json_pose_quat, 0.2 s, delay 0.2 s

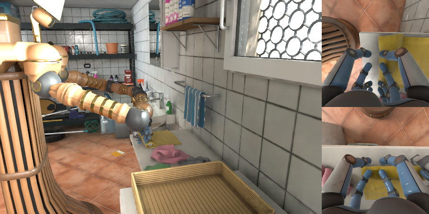R 564 -48 41, 0 0 -100, 74 68 0, 39, tips 0 -30 179, 30 0 178, 0 29 179, -29 0 178. L 570 92 40, 0 0 -100, 74 68 0, 40, tips 0 30 178, 30 0 179, 0 -30 179, -31 0 179. Base. Camera 264 -1393 611, 29 92 -25, 95 -31 -1
{"right": {"position": [0.564, -0.048, 0.041], "rotation": [0.002, -0.402, -0.916, -0.002], "gripper": 0.039, "thumb": [0.000, -0.030, 0.179], "index": [0.030, 0.000, 0.178], "middle": [0.000, 0.029, 0.179], "ring": [-0.029, 0.000, 0.178]}, "left": {"position": [0.570, 0.092, 0.040], "rotation": [0.002, -0.402, -0.916, 0.001], "gripper": 0.040, "thumb": [0.000, 0.030, 0.178], "index": [0.030, 0.000, 0.179], "middle": [0.000, -0.030, 0.179], "ring": [-0.031, 0.000, 0.179]}, "base": [0.000, 0.000, 0.000]}

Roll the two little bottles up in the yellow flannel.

{"right": {"position": [0.569, -0.048, 0.055], "gripper": 0.040, "thumb": [0.000, -0.030, 0.178], "middle": [0.000, 0.030, 0.179], "ring": [-0.030, 0.000, 0.178]}, "left": {"position": [0.576, 0.092, 0.054], "ring": [-0.030, 0.001, 0.179]}}
